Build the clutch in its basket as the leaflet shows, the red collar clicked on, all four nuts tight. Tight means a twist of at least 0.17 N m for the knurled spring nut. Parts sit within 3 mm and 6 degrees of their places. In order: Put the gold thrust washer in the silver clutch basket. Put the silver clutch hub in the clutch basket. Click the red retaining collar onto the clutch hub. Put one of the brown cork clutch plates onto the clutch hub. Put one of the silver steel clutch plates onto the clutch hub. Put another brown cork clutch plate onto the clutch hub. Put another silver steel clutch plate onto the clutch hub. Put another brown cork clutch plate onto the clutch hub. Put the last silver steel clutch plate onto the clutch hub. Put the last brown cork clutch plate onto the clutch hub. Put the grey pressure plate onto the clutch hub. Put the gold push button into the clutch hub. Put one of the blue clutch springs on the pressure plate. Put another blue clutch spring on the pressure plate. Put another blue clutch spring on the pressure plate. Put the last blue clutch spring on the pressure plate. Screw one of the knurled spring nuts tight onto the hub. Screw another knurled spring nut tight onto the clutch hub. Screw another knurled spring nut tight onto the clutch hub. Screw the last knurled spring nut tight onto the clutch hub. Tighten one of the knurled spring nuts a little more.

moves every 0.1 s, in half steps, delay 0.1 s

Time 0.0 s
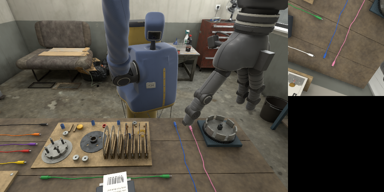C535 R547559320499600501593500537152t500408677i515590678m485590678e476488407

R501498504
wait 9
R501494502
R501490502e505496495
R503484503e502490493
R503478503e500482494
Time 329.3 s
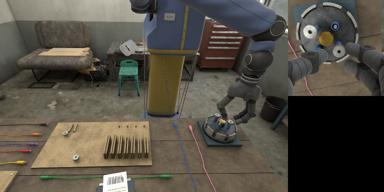C535 R598612372500600500597500475027t500475676i515524678m485524678e503481401

R504498501
hold
hold
hold
R501508502
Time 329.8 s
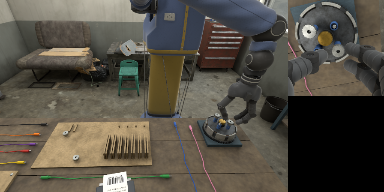C535 R598612372500600501597501475027t500475676i515524678m485524678e503481401

R501520502498498499500
R502524501
R502520501
R503512503
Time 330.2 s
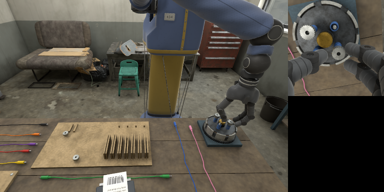C535 R598616371500600500597500475027t500475676i515524678m485524678e503483401

hold
hold
hold
hold
hold
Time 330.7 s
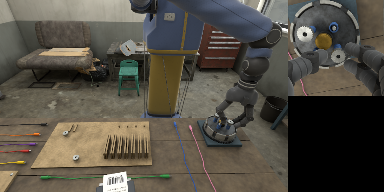C535 R598618372500600500597499475027t500475676i515524678m485524678e503485401

Rt500504500i500495500m500495500
hold
Rt500504500i500495500m500495500
Rt500504500i500495500m500494500
Rt500504500i500500499m500494500
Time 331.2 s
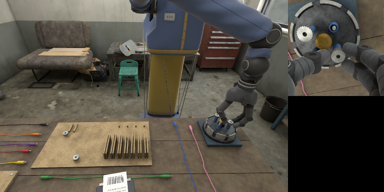C535 R598618372500600500597499475018t500479676i515520678m485519678e503485401

Rt500504501i500501500m500494500
Rt500499500m500494500
Rm500494500
Rm500493499
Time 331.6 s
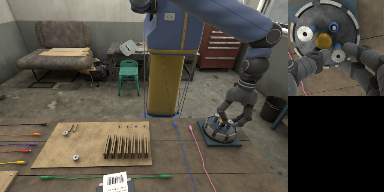C535 R598618372500600500597499475015t500480677i515521678m485515679e503485401

Rt500501500i500499500m500497499
Rt500510497i500493498m500492496
Rt500518493i500487495m500486493
Rt500519491i500485494m500484492
Rt500520491i500484494m500483492
Rt500520491i500484494
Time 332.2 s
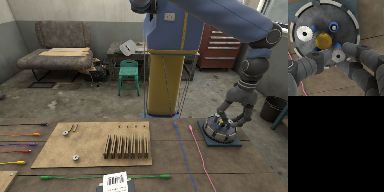C535 R598618371500600500597499475009t500483676i515519678m485511678e503485401

hold
R501498504500506500500
R501498504500514500500
R501496504500526500500
R503498503500538500500e501514498
